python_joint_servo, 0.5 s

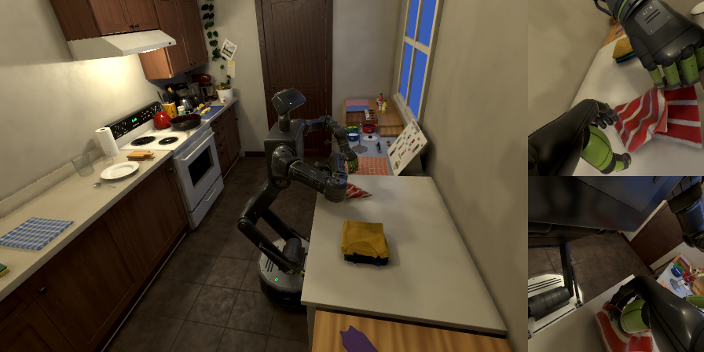R joints 80 36 -90 131 98 -58 -28, 234 -11 933, -2 -1 -100, -48 88 0, 0, tips 17 43 122, 22 59 126, 5 58 124, -13 54 122, -28 56 109. L joints 68 60 -73 135 70 -62 20, 355 116 944, -1 0 -100, -56 83 1, 60, tips 15 -9 124, 21 -84 125, 4 -84 125, -13 -84 122, -28 -87 109. Torso joints 412. Base. Camera 335 -1423 1795, -27 83 -49, 96 25 -11
right.servo_j([1.401, 0.624, -1.565, 2.284, 1.711, -1.009, -0.488])
right.gripper.move(0.000)
right.move_thumb(0.017, 0.043, 0.122)
right.move_index(0.022, 0.059, 0.126)
right.move_middle(0.005, 0.058, 0.124)
right.move_ring(-0.013, 0.054, 0.122)
right.move_little(-0.028, 0.056, 0.109)
left.servo_j([1.191, 1.041, -1.268, 2.360, 1.215, -1.076, 0.346])
left.gripper.move(0.060)
left.move_thumb(0.015, -0.009, 0.124)
left.move_index(0.021, -0.084, 0.125)
left.move_middle(0.004, -0.084, 0.125)
left.move_ring(-0.013, -0.084, 0.122)
left.move_little(-0.028, -0.087, 0.109)
torso.move(0.412)
base.move(0.000, 0.000, 0.000)

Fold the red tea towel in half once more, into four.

right.servo_j([1.402, 0.624, -1.565, 2.285, 1.710, -1.009, -0.486])
right.move_thumb(0.017, 0.060, 0.115)
right.move_index(0.021, 0.046, 0.121)
right.move_middle(0.005, 0.055, 0.123)
right.move_ring(-0.013, 0.055, 0.122)
right.move_little(-0.027, 0.056, 0.109)
left.servo_j([1.064, 1.136, -1.269, 2.434, 1.035, -0.899, 0.410])
left.gripper.move(0.056)
left.move_thumb(0.015, -0.014, 0.124)
left.move_index(0.021, -0.082, 0.125)
left.move_ring(-0.013, -0.083, 0.122)
left.move_little(-0.028, -0.084, 0.109)
